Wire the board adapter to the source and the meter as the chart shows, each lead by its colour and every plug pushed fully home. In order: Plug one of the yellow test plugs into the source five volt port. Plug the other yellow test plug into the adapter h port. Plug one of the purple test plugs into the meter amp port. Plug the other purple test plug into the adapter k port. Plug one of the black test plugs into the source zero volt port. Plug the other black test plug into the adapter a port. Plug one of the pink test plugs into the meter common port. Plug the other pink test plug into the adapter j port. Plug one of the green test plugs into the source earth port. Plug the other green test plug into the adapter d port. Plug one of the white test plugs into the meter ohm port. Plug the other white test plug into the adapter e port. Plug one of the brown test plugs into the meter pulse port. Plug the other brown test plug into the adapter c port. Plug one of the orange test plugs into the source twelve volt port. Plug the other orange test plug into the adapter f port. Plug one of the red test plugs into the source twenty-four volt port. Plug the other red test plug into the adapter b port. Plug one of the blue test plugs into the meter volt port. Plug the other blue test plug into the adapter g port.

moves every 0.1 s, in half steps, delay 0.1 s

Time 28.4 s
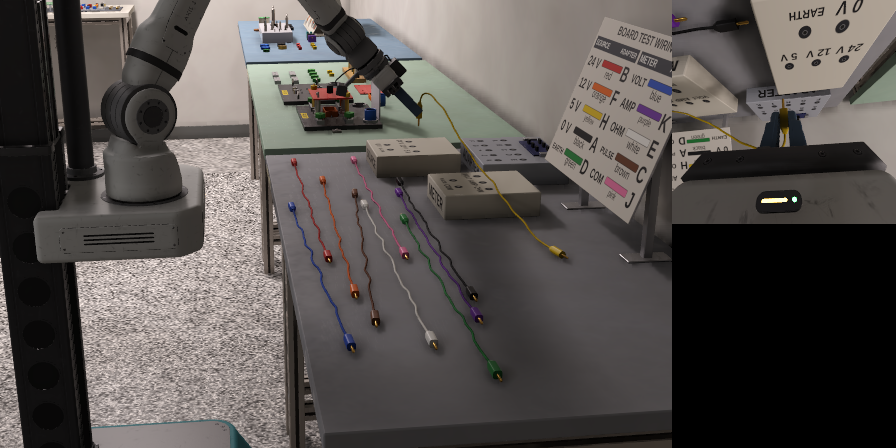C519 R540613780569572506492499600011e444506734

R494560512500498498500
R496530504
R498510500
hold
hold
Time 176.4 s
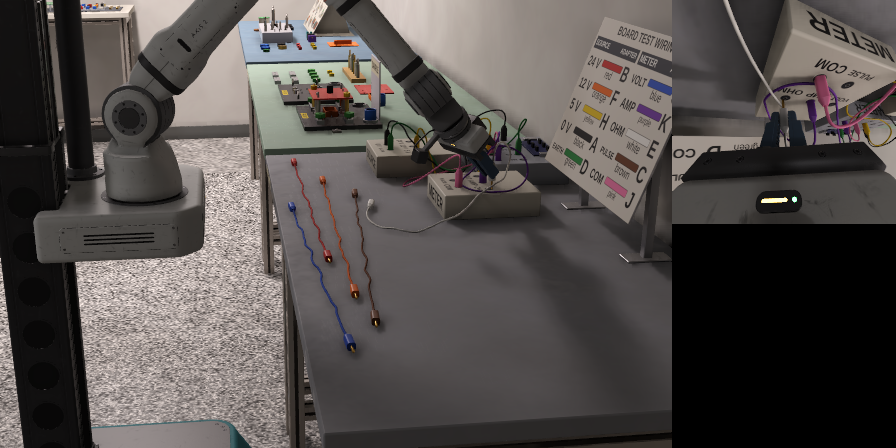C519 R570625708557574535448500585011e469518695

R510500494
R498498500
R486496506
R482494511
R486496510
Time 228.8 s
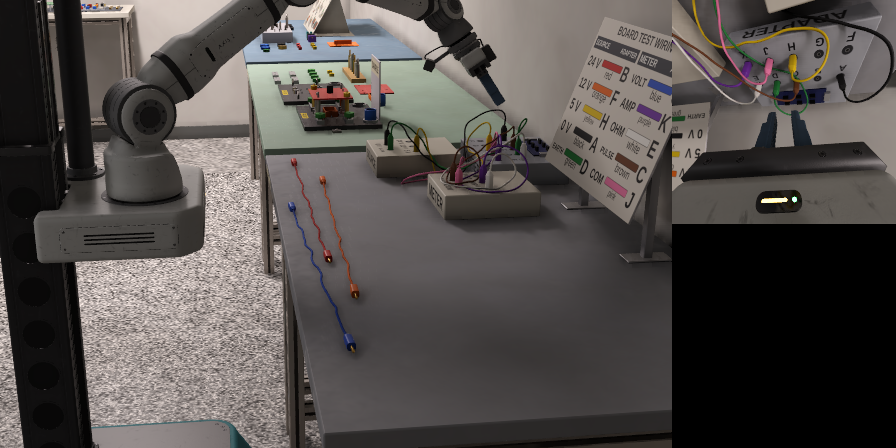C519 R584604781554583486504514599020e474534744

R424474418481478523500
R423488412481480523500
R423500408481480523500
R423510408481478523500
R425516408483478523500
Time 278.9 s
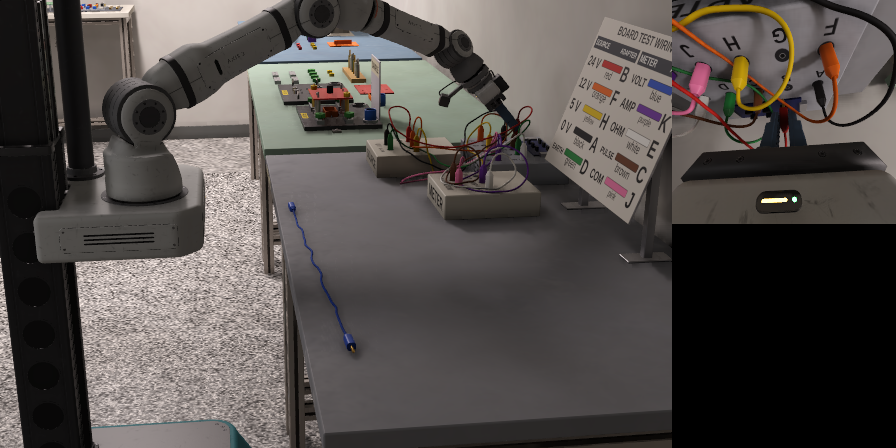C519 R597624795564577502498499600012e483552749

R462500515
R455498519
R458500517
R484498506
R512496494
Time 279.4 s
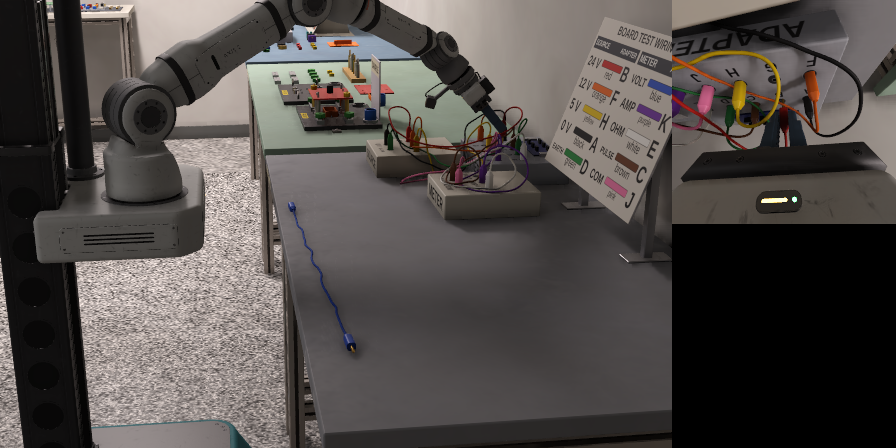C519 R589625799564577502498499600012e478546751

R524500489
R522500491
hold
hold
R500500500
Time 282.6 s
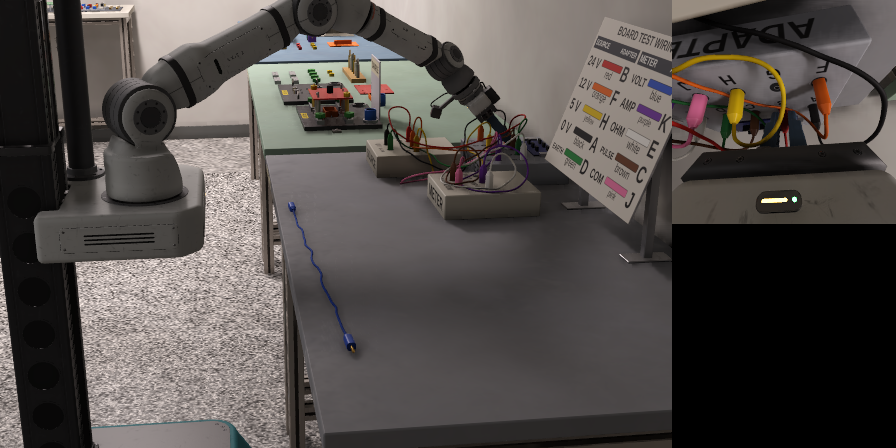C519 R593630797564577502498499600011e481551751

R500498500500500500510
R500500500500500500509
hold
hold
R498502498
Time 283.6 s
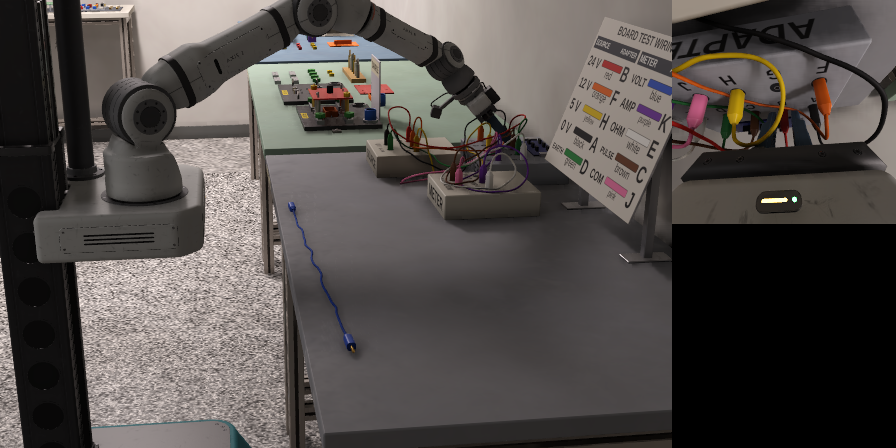C519 R593630797564577502498499600020e481552751

R494470500
R488436498498498502500
R480408491492492506500
R475402481486486510500
R467406461484484512500
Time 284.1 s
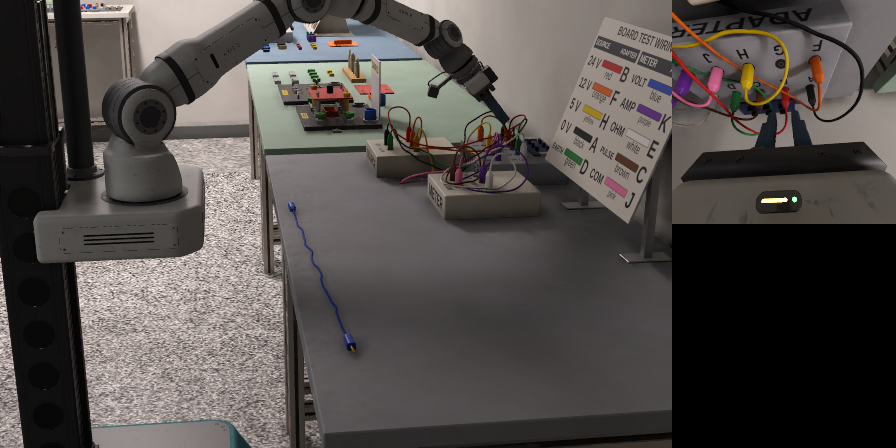C519 R590616796562579501494503600020e478545749

R458416441482484515500
R454434421482484515500
R453454409482484515500
R451472399482484517500
R451482395482484517500
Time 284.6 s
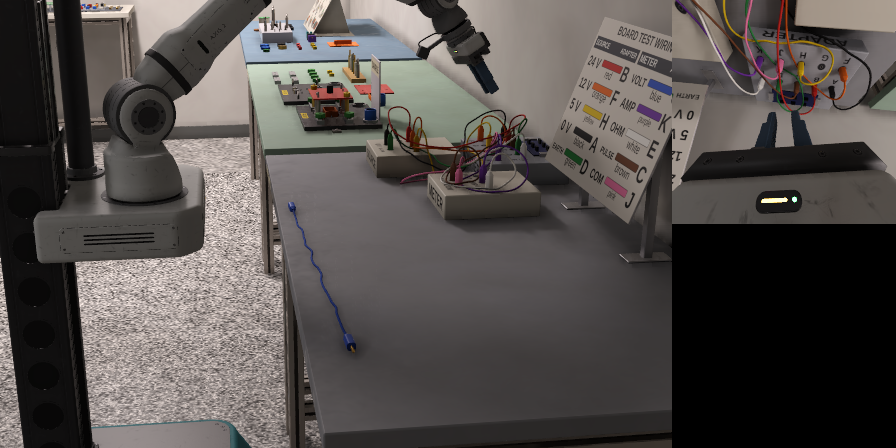C519 R579598777552585497478517596020e469526739

R451494393482484515500
R453502391482484515500
R453510391482484515500
R455514391482484517500
R455516393482484517500
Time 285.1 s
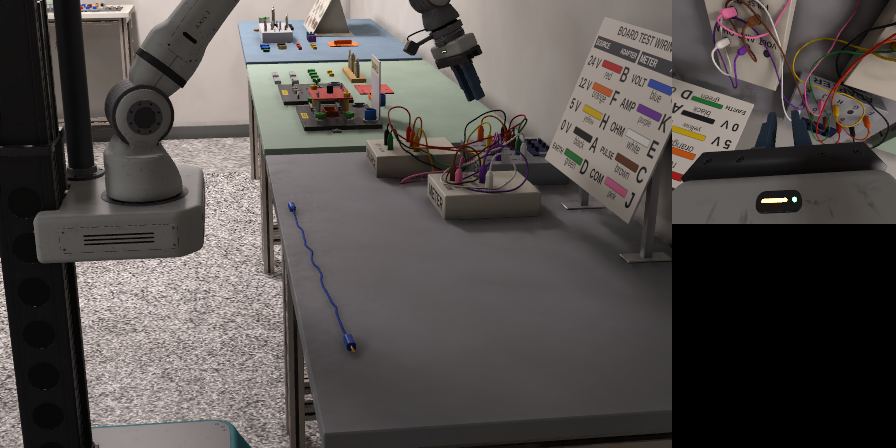C519 R566598749541591490460527588020e461514725

R455516393482484515500
R455516393482484515500
R455514393482484515500
R455516393482484515500
R455516393482484515500
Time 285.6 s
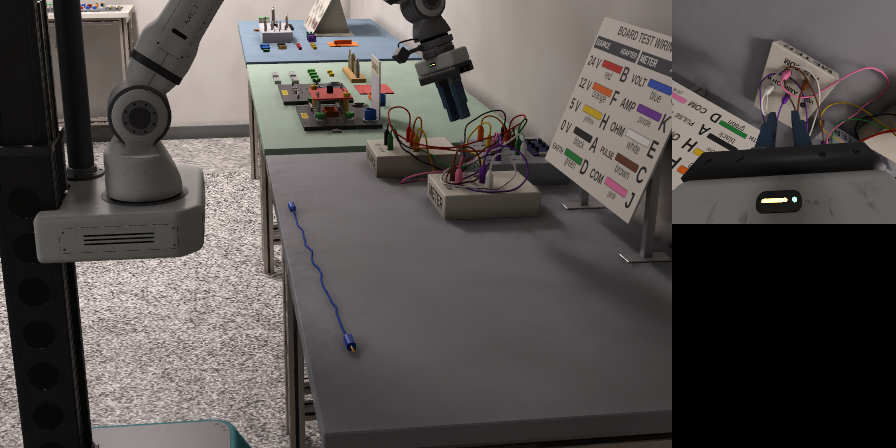C519 R554602720531593482444534575020e455507715

R455516391482484515500
R457514391482484515500
R457514393482484515500
R455514393482484515500
R455514393480484515500
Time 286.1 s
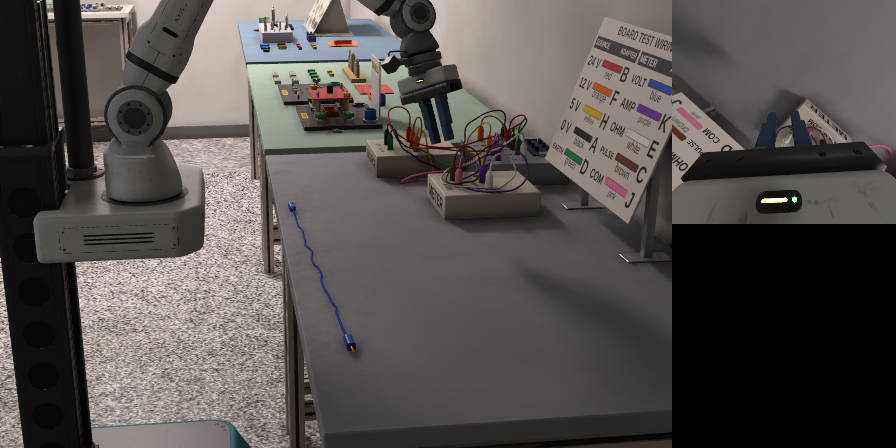C519 R543606691523593471428536560020e450504706

R455514393480484515500
R457514393482484515500
R457514393482484515500
R457512393482484515500
R457512393482484513500
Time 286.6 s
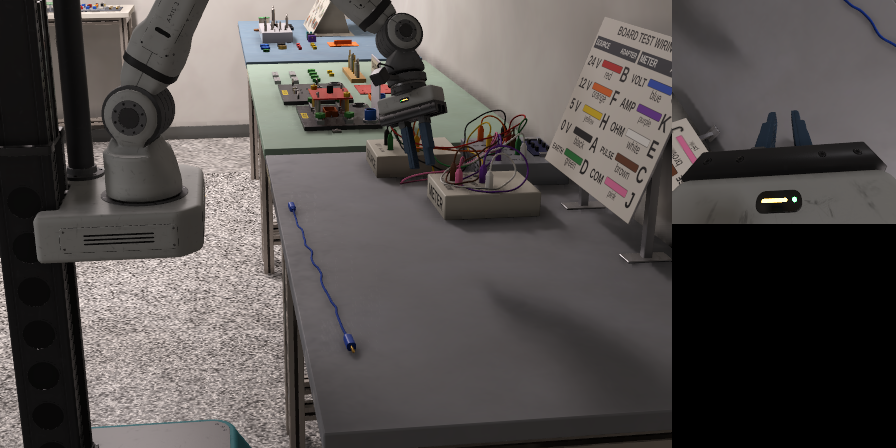C519 R531610663516590460416534542020e447503698

R457512393482484513500
R457512393480484515500
R459514393480484515500
R459514393482484515500
R457514391482484513500
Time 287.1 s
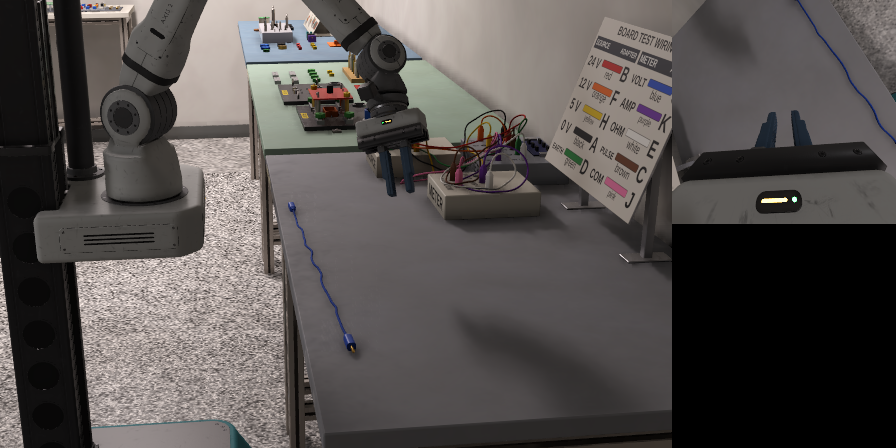C519 R520614634512584448407528523020e447504689

R457514391482484513500
R459514393482484515500
R461516393482484515500
R461518393482484515500
R461520395482484513500
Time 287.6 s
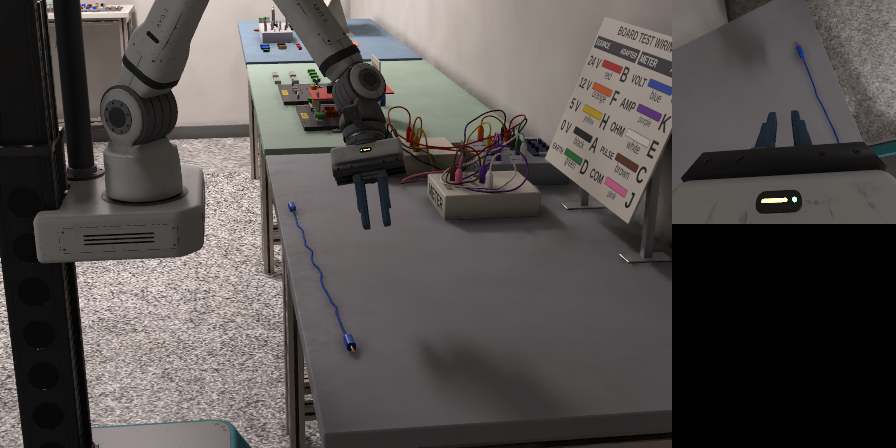C519 R509618605510577437402517505020e447506677

R461524395480484513500
R463530395480482513500
R467538399482484515500
R473548409484486512500
R484552434486488508500
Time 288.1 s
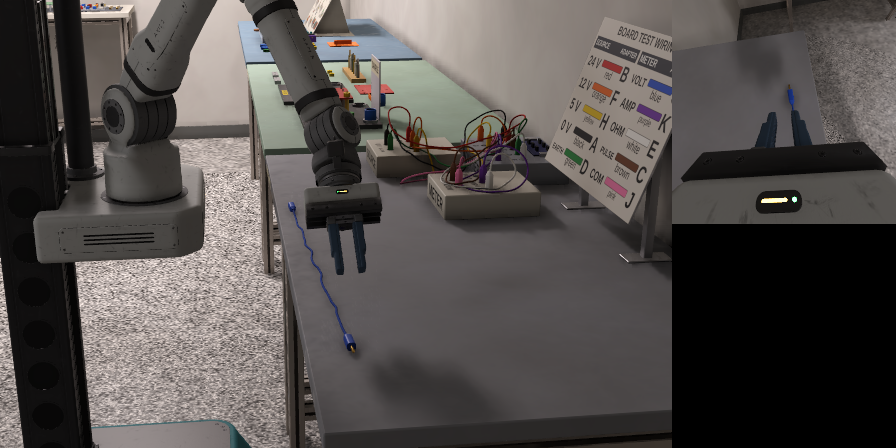C519 R499626578511568427401504488020e449514662

R495550462492492504500
R502530484496496502500
hold
hold
hold
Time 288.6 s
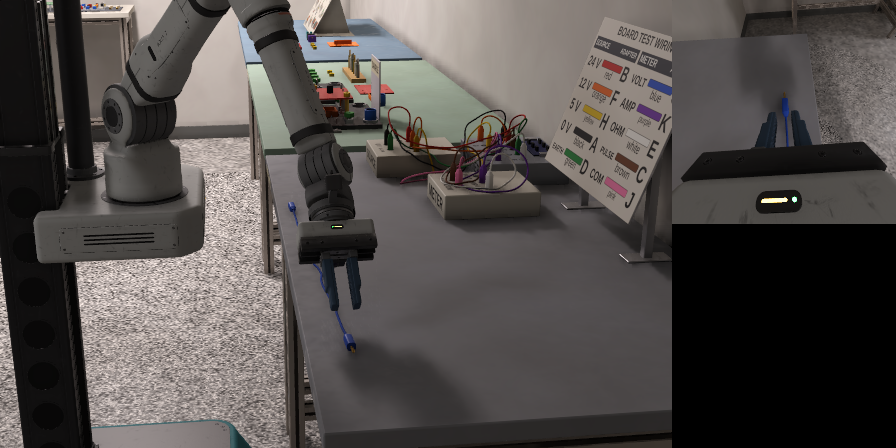C519 R498635570513564425401499483020e452521653

R503506482
R505514464
R505528456
R505534462
R503532474
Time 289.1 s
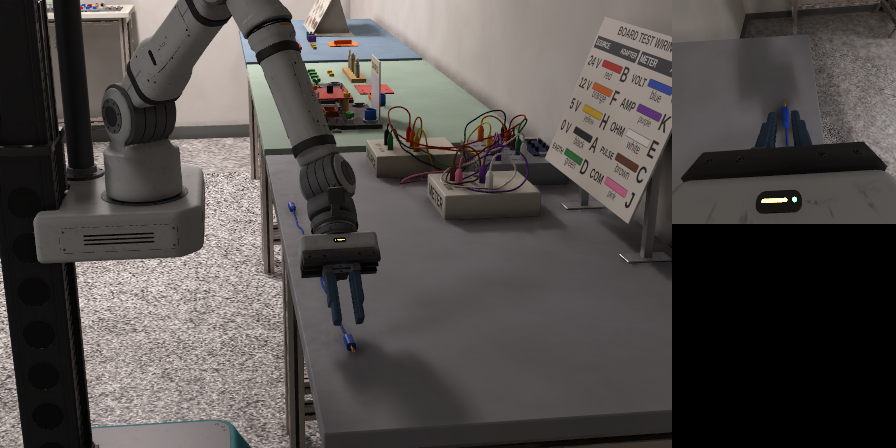C519 R499639563513565425401500483020e453525649

R502526488
R502514496
hold
R500500500
hold
R500500500500500500480
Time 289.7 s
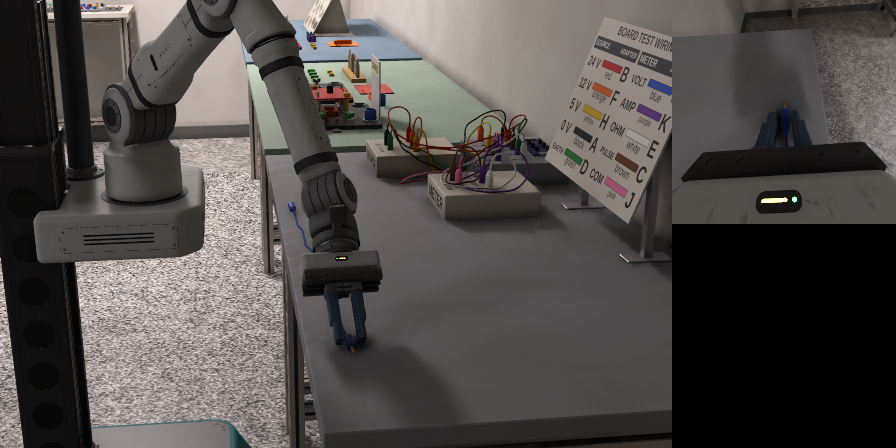C519 R500643560513564425401500483020e455530645

hold
hold
hold
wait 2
R500470502500504494500
R502438506502506488500
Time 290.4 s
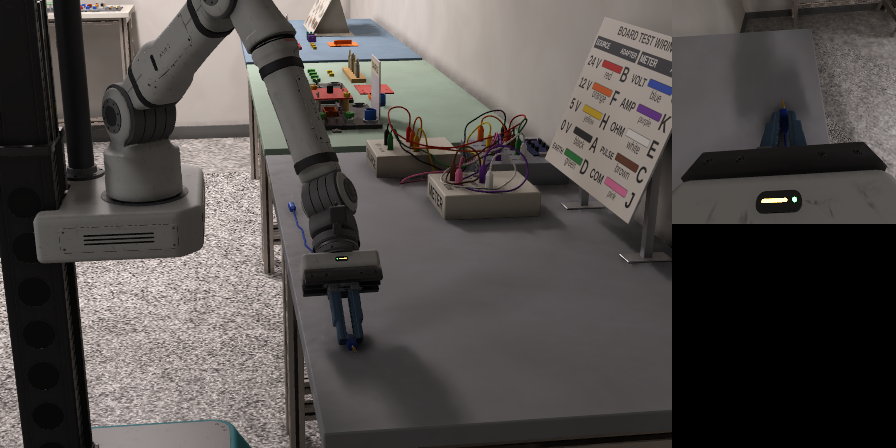C519 R500643560513564425401500483011e455530645

R507414518505510478500
R513408528507514470500
R521410543509516468500
R526418559511516468500
R530430573511516468500
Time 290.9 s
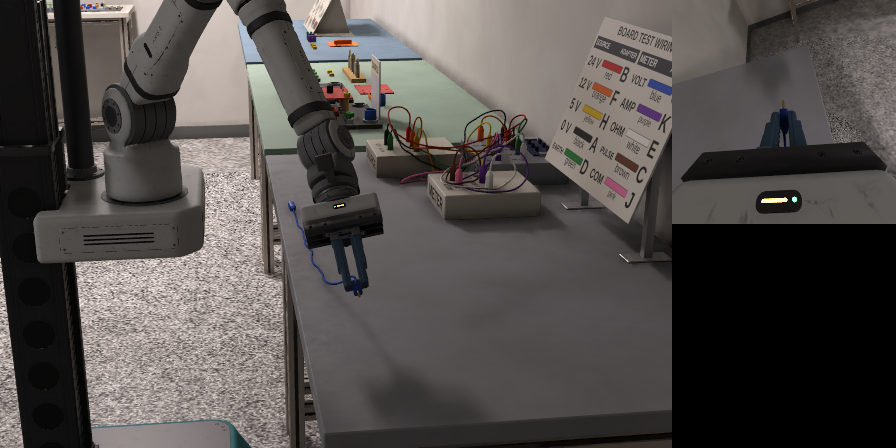C519 R502623566519565426402521494011e447517656

R532442581511518468500
R536452587513518468500
R539460589515516468500
R539468593515516470500
R539474595515516470500
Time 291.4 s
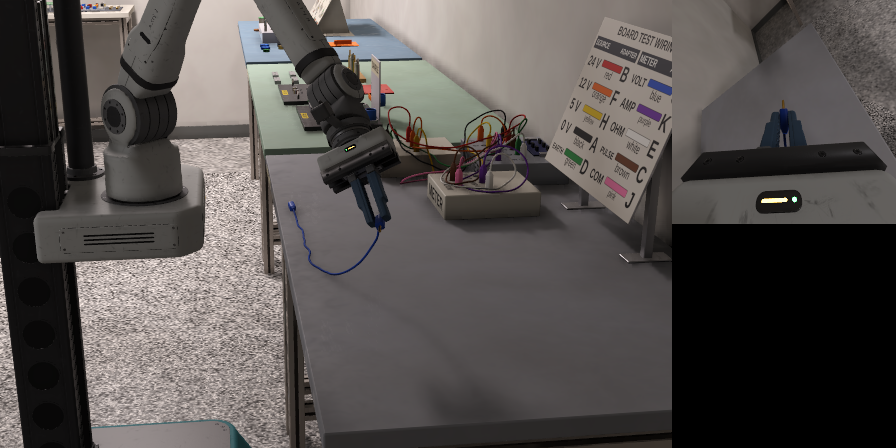C519 R511608588527566430414549513011e442506672

R539480597515516470500
R539484597517516469500
R541486597519516471500
R541488599519516471500
R541490599521516471500
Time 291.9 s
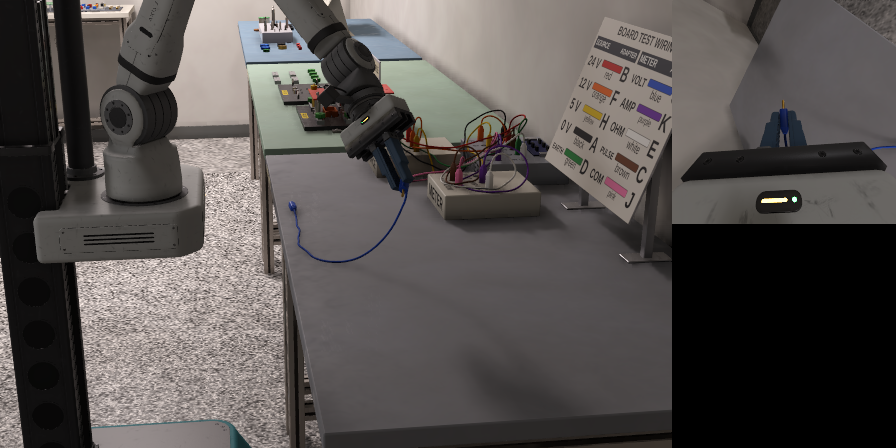C519 R521602614536567435434567533011e439501685

R539490599521516471500
R539488599521516473500
R541488599521516473500
R541488599523516475500
R541490599525516475500
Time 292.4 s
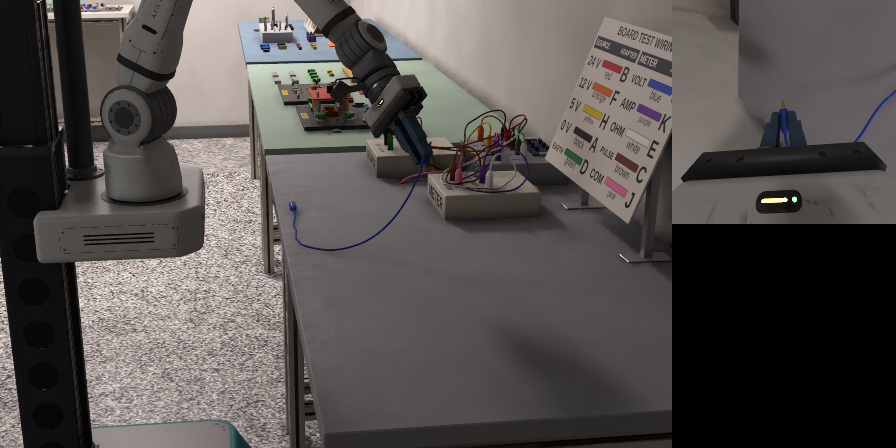C519 R532599641544569442459573555011e437499694

R541488601525516475500
R541488601525516477500
R539490599525516477500
R541490599527518477500
R541490601527518479500
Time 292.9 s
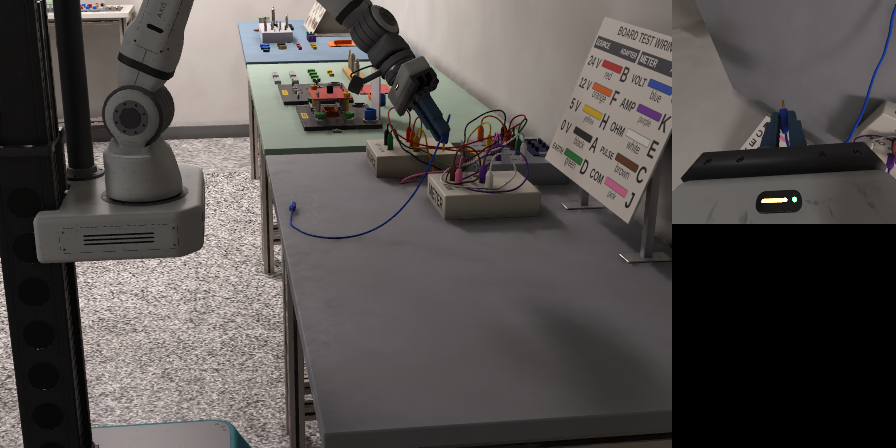C519 R542596668550571451485564576011e438499701

R541492601527516481500
R539496601527516481500
R539498601529516481500
R541502601530516483500
R541508601532518485500
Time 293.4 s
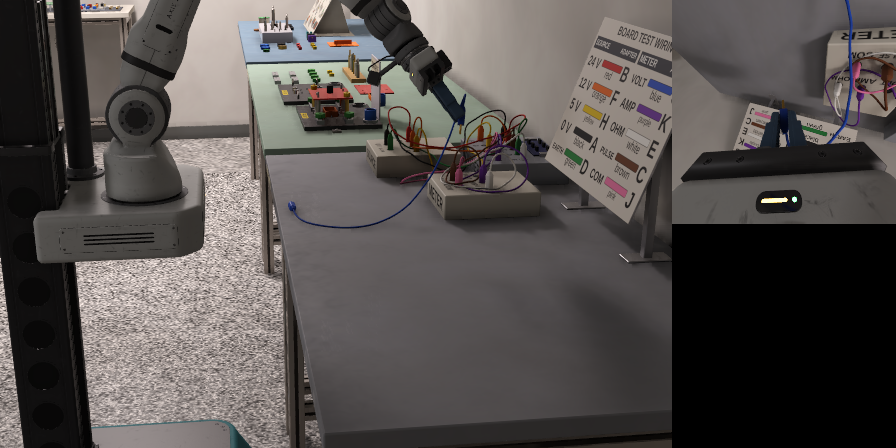C519 R553595696556573460509542590011e443501709

R539518601532518485500
R537528599532518485500
R535544591532516487500
R530562579530516489500
R524580557522512491500
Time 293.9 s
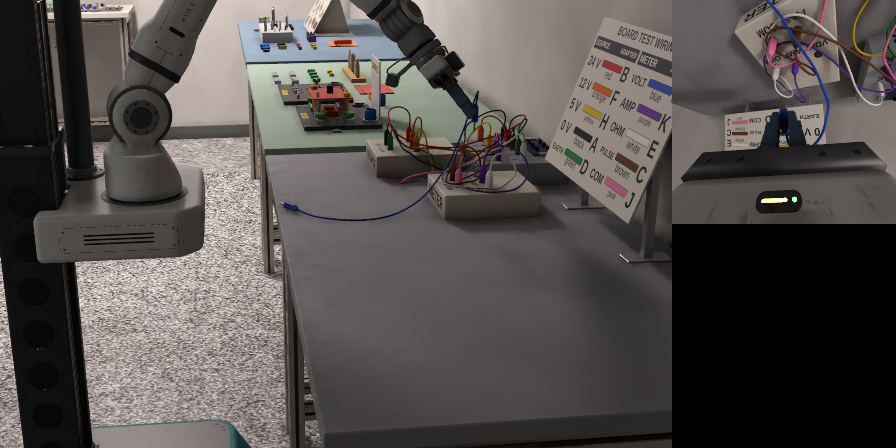C519 R563601722560575472529513595011e452506717

R515590538514506496500
R507580522508502498500
R502558512
R500530504
R500510500
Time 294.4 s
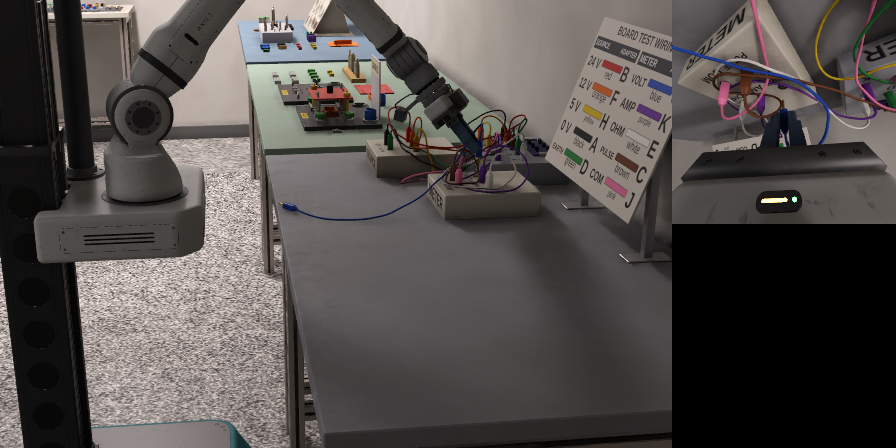C519 R566621732561576477535500594011e464515723

hold
hold
hold
R508498500
R518496501
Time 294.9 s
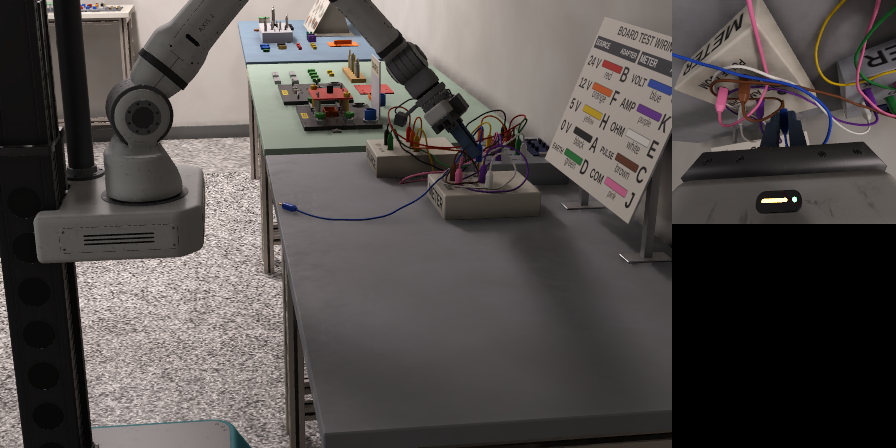C519 R567622732561576477535500594011e465516723

R522502501
R518510499
R510514500
R502518500
R494512500
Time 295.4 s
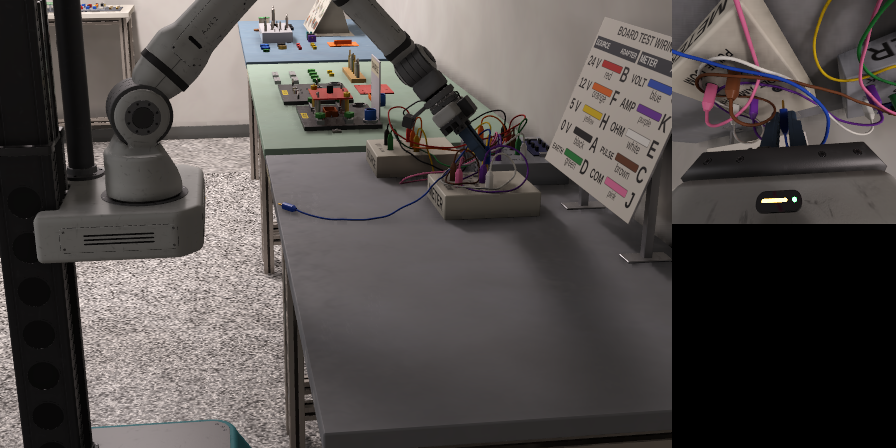C519 R571624732561576477535500594011e468519724

R488504500
R484498500
R484498500
R484500500
R484500500
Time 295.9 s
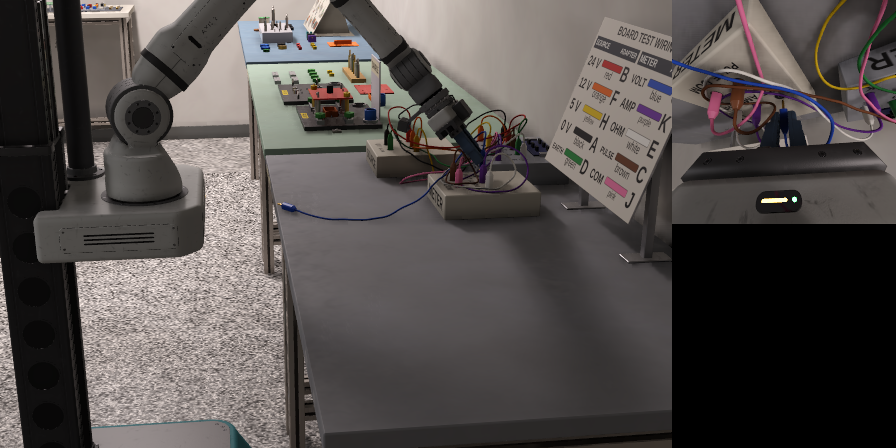C519 R568625732561576477535500594011e467518724

R486498500
R486500498
R486500498
R486500500
R484500500
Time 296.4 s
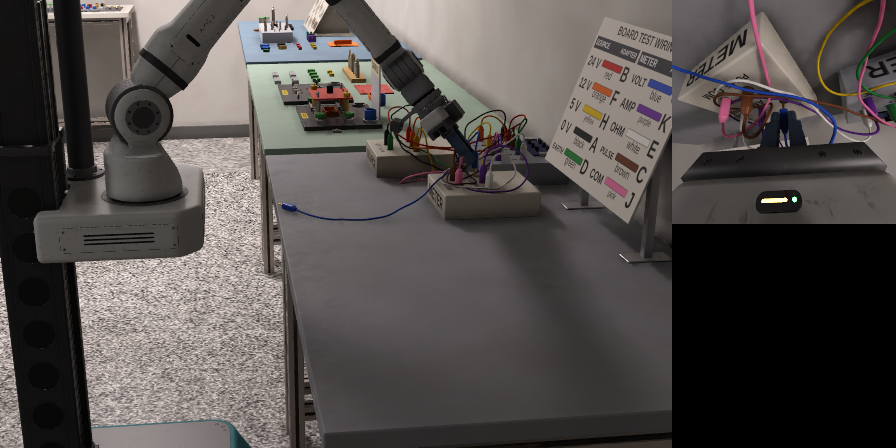C519 R564625732561576477535500594011e465516724

R486500500
R502496500
R516496500
R520496499
R516496500
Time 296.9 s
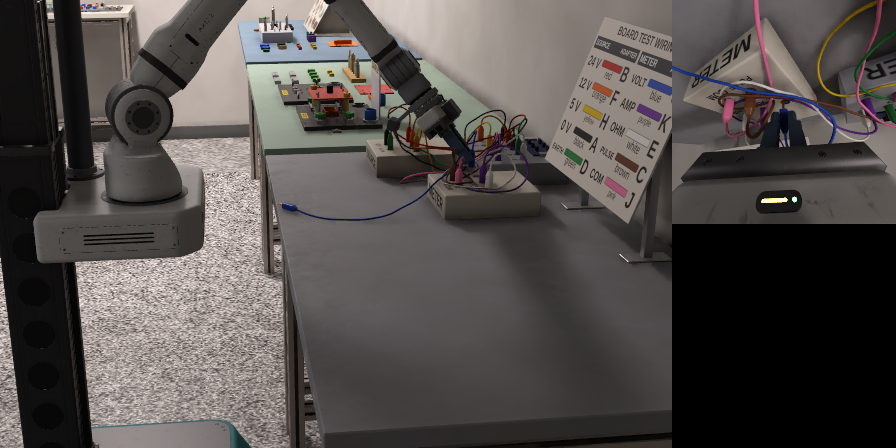C519 R564625732561576477535500594011e464516724

hold
R504498500
hold
R500500500
hold
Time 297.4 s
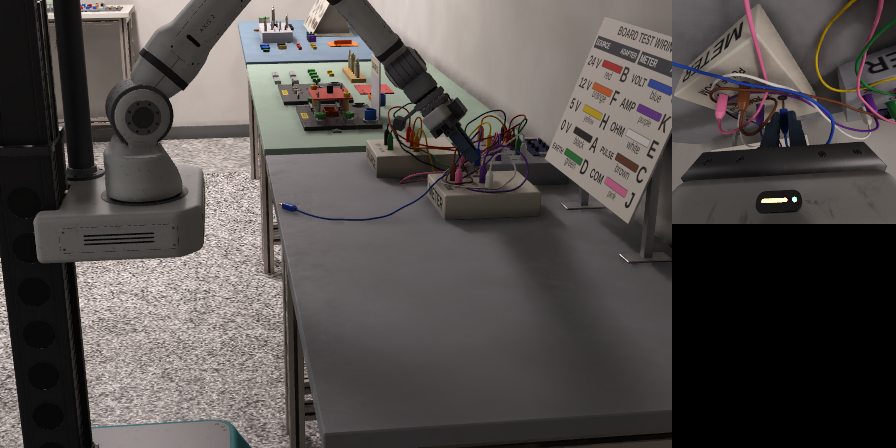C519 R566625732561576477535500594011e465517724

R500500498500502496500
R500500498500502494500
hold
R500502500
R500506500
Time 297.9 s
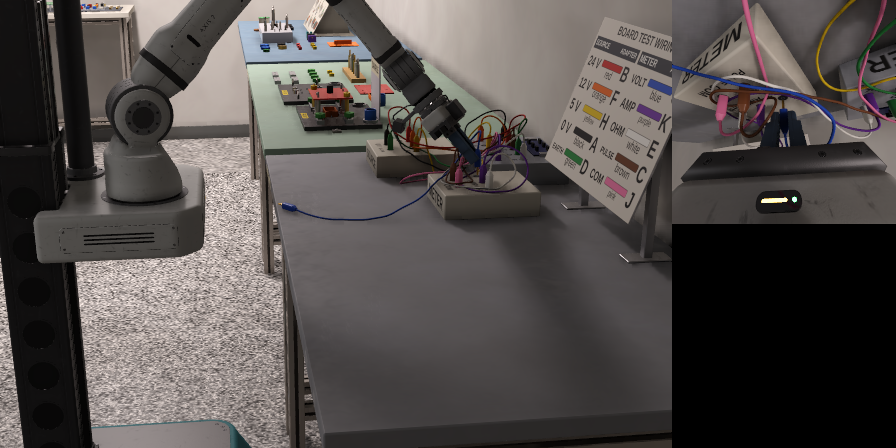C519 R566625732563574476536500593011e465517724

R500508500
R500510500
R500510500
R500510500
hold
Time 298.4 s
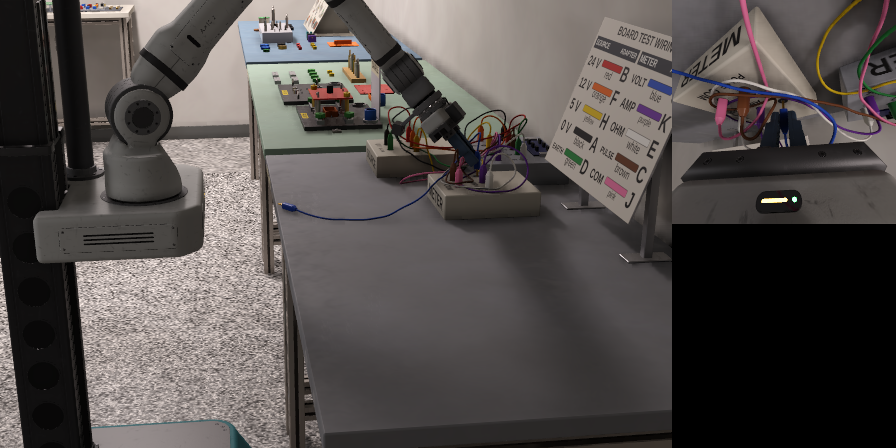C519 R566627732563574476535500593011e466518725

hold
R502512500
R502520500
R502526500
R500524500
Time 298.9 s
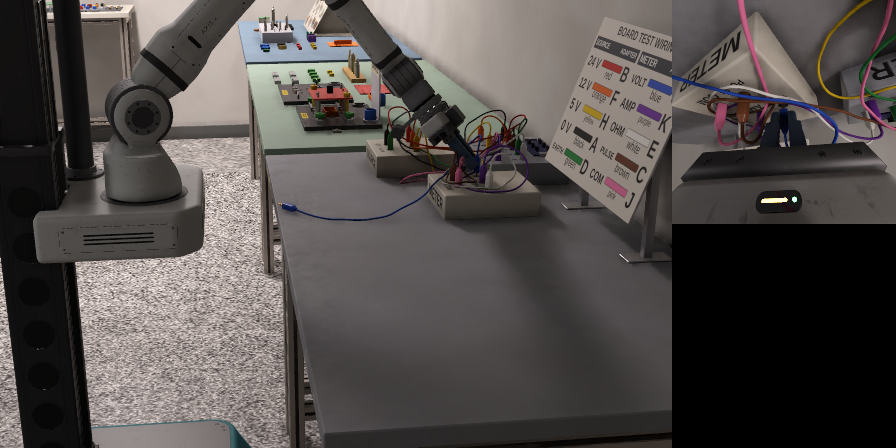C519 R566629732563574476536500593011e467519725

R500528500
R500530500
R500524500
hold
R500522500500500504500
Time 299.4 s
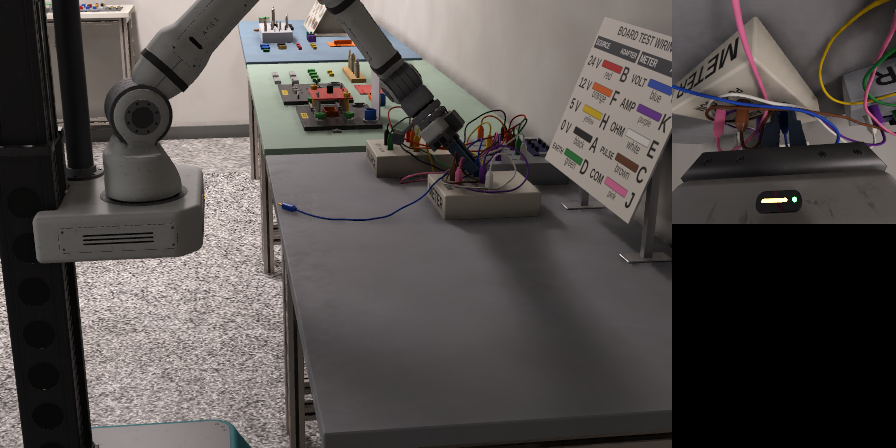C519 R566630732565572476536499593011e469520726

hold
hold
R500514500
R500506500
R500500500
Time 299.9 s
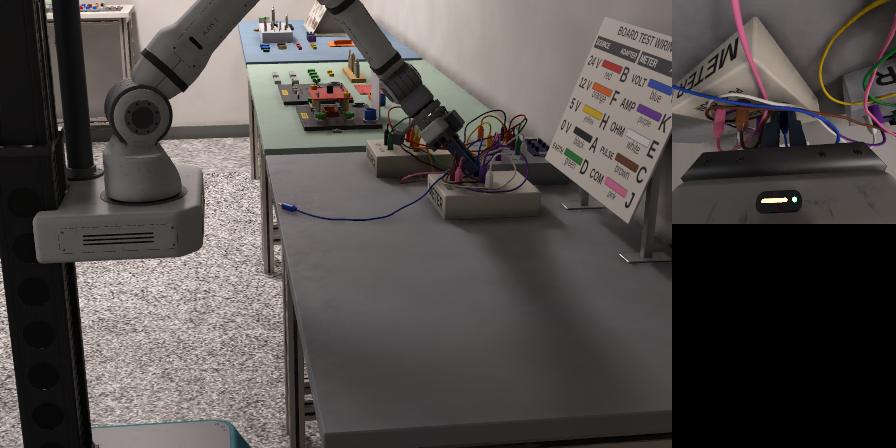C519 R566630732565572475536500593011e468520726

R500496500
hold
hold
R498498500500500500510
R498500500500500500509
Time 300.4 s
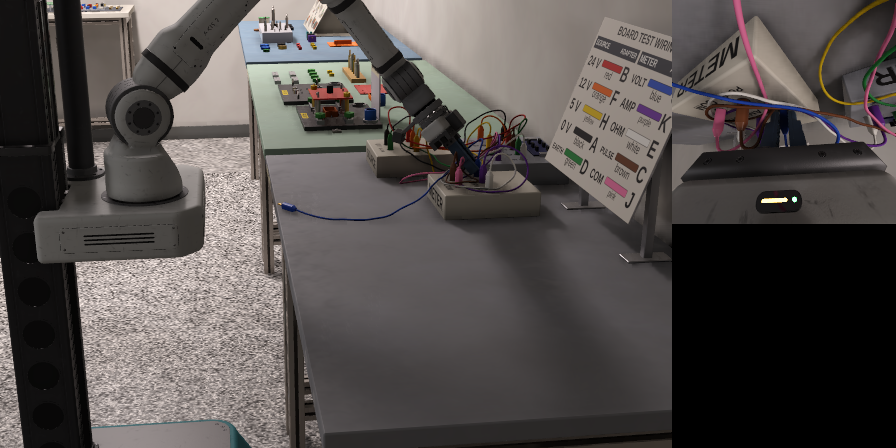C519 R566630732563574476536500593011e468520725

hold
hold
hold
hold
hold
R496472502
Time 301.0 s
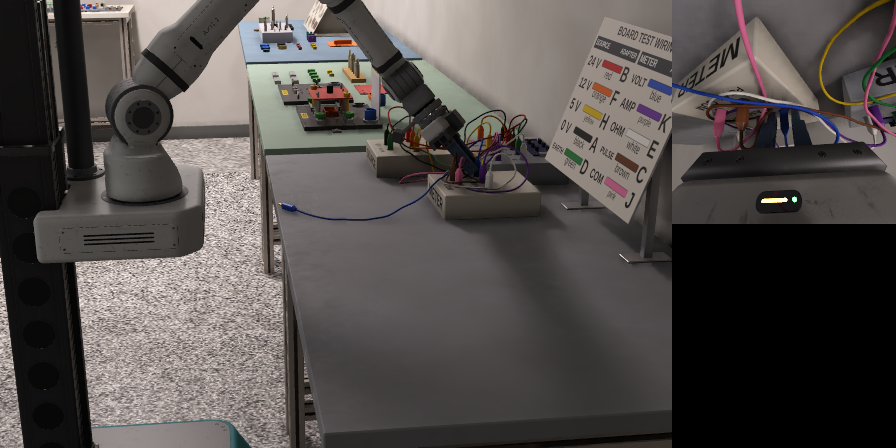C519 R566630732563574476536500593020e468520725

R490440502498504502500
R482420499492512510500
R476420495489522518500
R466428493489526526500
R454432487489526530500
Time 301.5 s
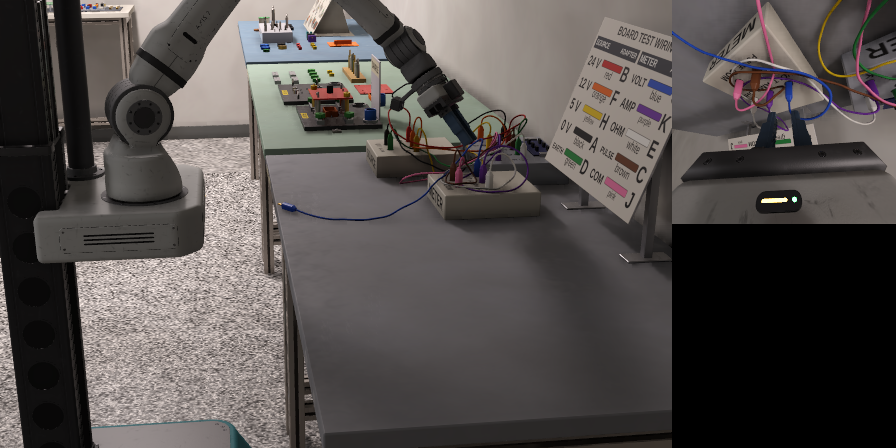C519 R562614732553577465545509589020e461514725

R441440482491524532500
R431454478493522532500
R425468474497522534500
R421480472501522534500
R419492468503520536500
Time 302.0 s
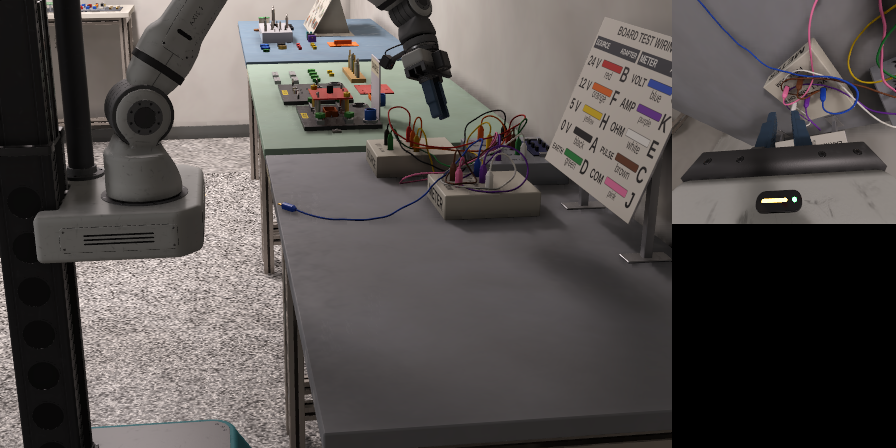C519 R545601726520586453557529577020e455510724

R419502468505518536500
R421510470509518536500
R423514470511518534500
R425516470515518534500
R427520472517516534500
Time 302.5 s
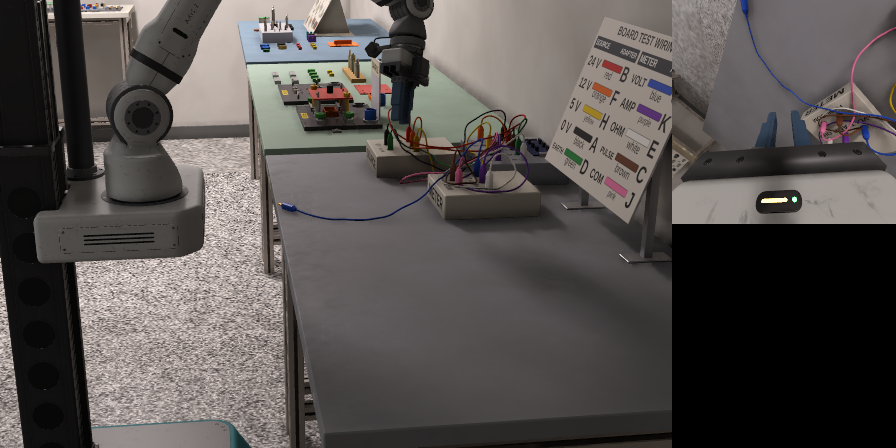C519 R524602718486590459558541571020e453507719

R431522474521514531500
R431524478523514529500
R433524478525516527500
R435524480527514525500
R439524482529514521500
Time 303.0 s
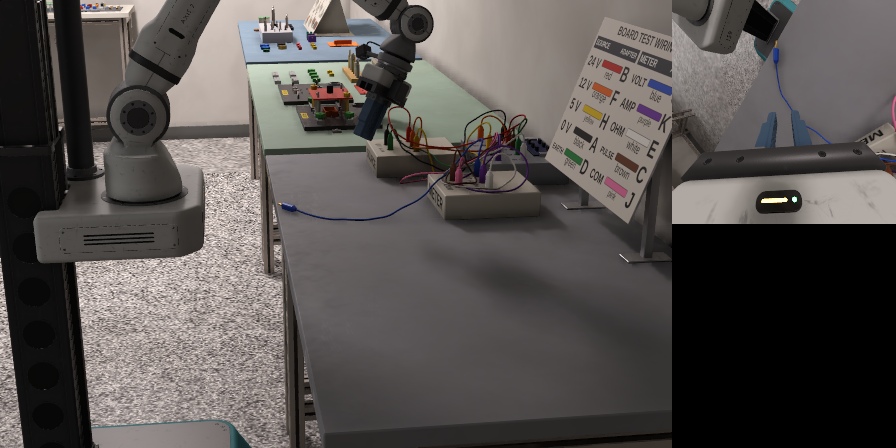C519 R506609712457588482556542572020e453506712

R442526484531514519500
R444528486532514517500
R446532488534514515500
R448534487534514511500
R452536489534514509500
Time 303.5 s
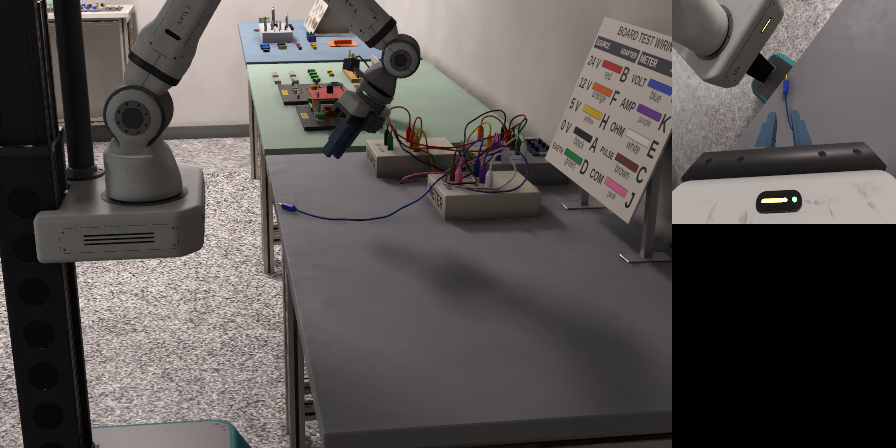C519 R490616708443581514559529575020e454506703

R456538493536514507500
R462542497536514505500
R470546501534514501500
R476548505532514499500
R484546506524510497500
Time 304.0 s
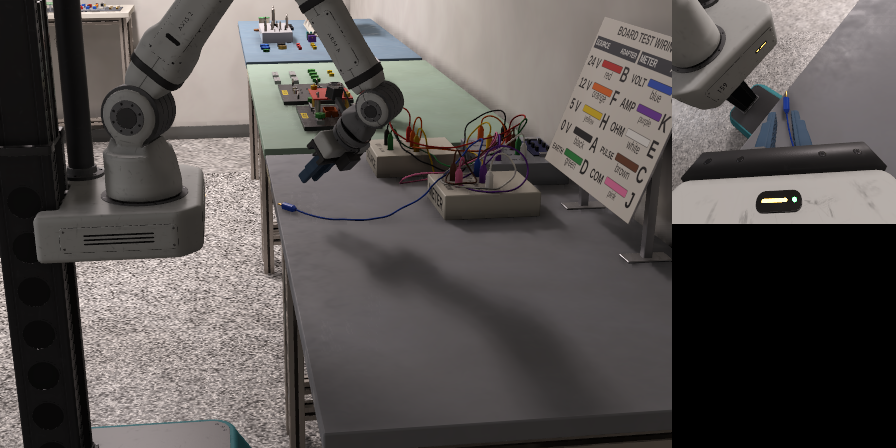C519 R480628707443569546568507573020e460511692

R492540506514506498500
R496526504506502500500
hold
R500500500
hold
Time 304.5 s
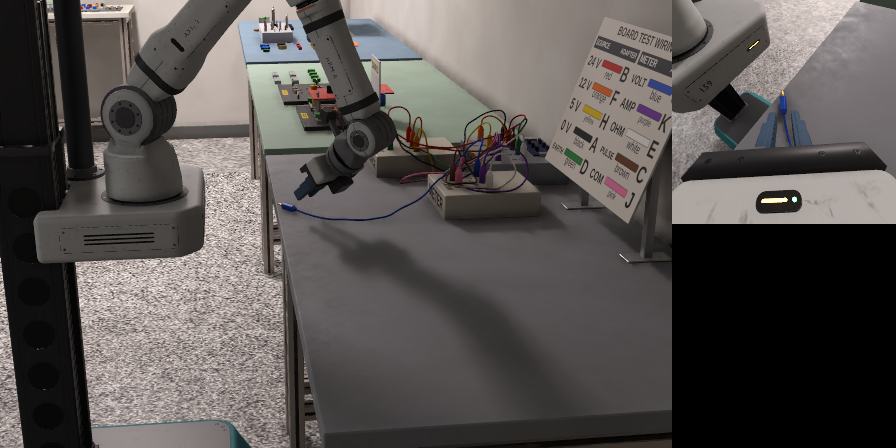C519 R478635708446564555571500571020e466516687

R498500502
R486506512
R475514525500502500500
R469526531
R469534531
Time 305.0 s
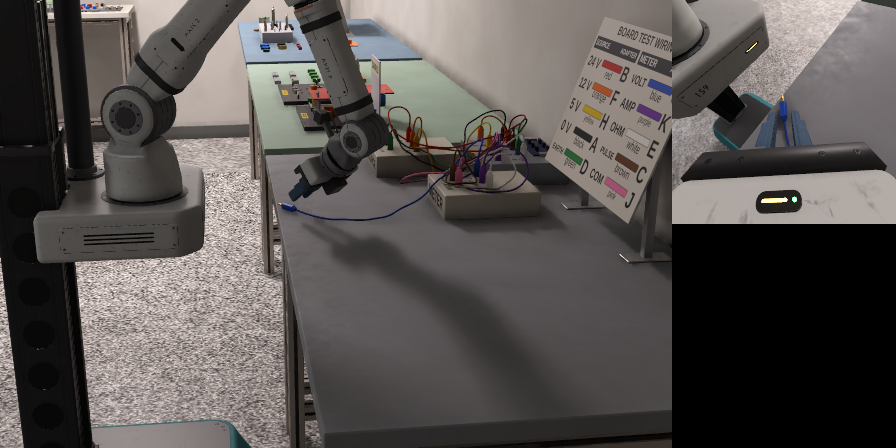C519 R475637712446564555571500570020e466516688

R479532521
R490526508
R496516502
hold
hold
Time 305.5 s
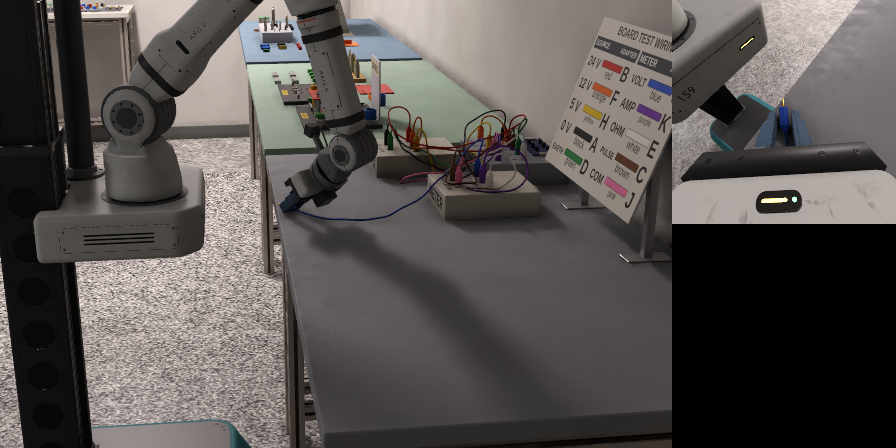C519 R471643715446564555571500570020e470519689

R500500500500500498480
hold
hold
hold
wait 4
R502470500498500496500
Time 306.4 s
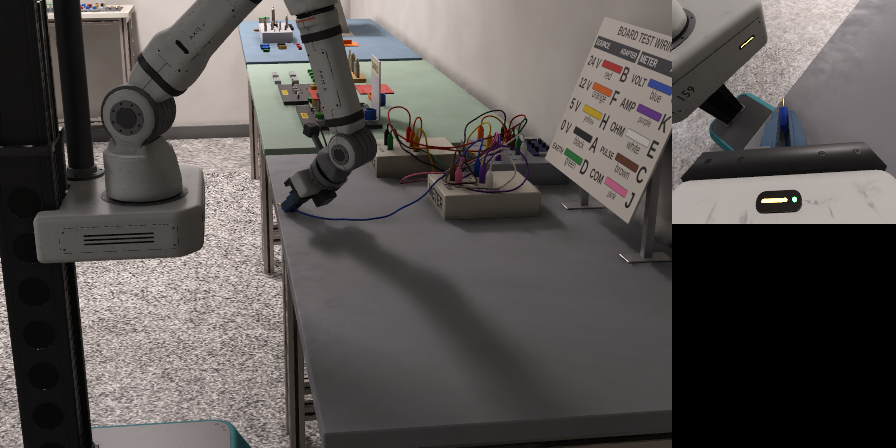C519 R471643715446564555571500570012e469519689

R502438500496498492500
R500412500494494486500
R500400498491492482500
R502394498491492480500
R500392498491492480500
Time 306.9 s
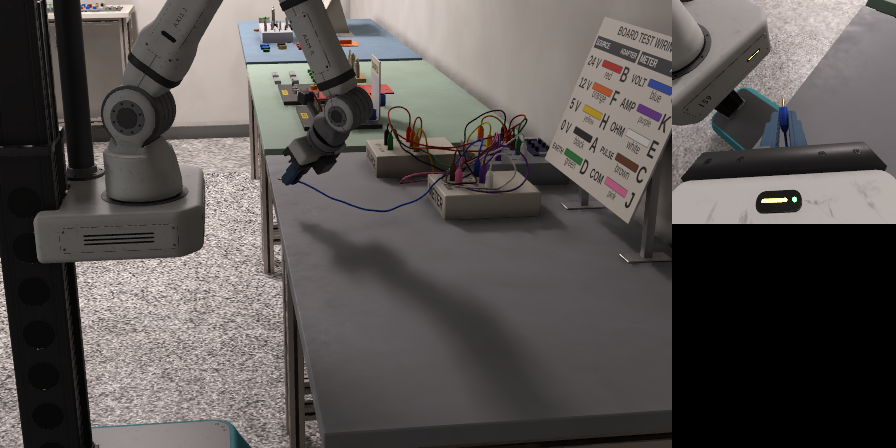C519 R471627715452572550569496572012e452505694

R502392498491490480500
R504392498491490480500
R506392498491492480500
R508392500491492480500
R514392506489492480500
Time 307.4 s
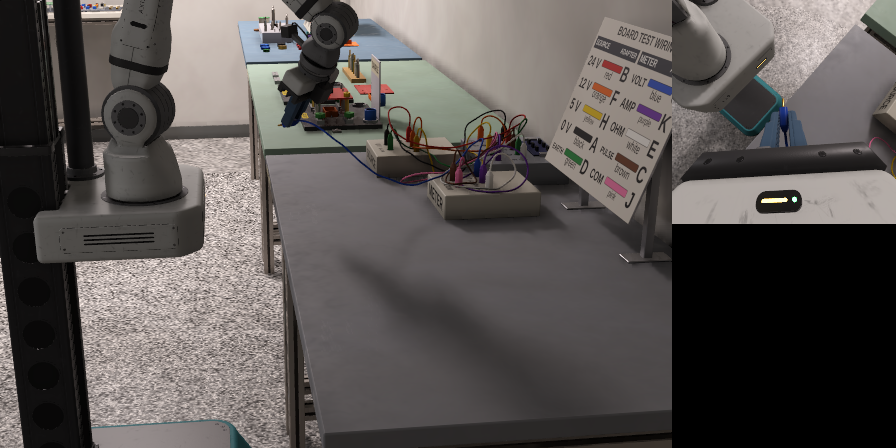C519 R472598714463584540561490578012e419494701

R522394511489492480500
R531398519491490480500
R541404527491490480500
R555414538491492480500
R565426548491492480500
